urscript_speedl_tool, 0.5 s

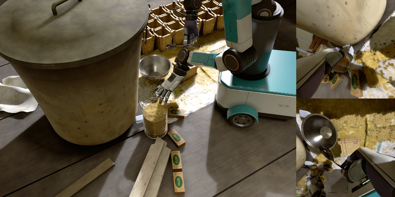R 148 978 1298, -24 30 -92, 16 95 27, 0, tips 15 41 121, 24 54 121, 6 55 122, -8 29 64, -17 31 56. L 59 1101 1046, 9 98 -19, 89 0 46, 33, tips 71 -93 79, 26 -139 94, 5 -144 103, -18 -125 107, -39 -102 96. Camera 1204, -3 72 69, 100 4 0

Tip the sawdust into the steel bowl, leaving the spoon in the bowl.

speedl(in_tool([-0.001, 0.000, 0.001, 0.00, 0.00, 0.00]), a=5) # right
rq_move(255) # right
set_thumb([0.000, 0.000, 0.000]) # right
set_index([0.000, 0.000, 0.000]) # right
set_middle([0.000, 0.000, 0.000]) # right
set_ring([0.000, 0.000, 0.000]) # right
set_little([0.000, 0.000, 0.000]) # right
speedl(in_tool([0.000, 0.000, 0.001, 0.00, 0.00, 0.00]), a=5) # left
rq_move(255) # left
set_thumb([0.007, 0.009, 0.007]) # left
set_index([-0.005, 0.091, 0.036]) # left
set_middle([0.000, 0.084, 0.030]) # left
set_ring([0.006, 0.062, 0.025]) # left
set_little([0.010, 0.045, 0.023]) # left
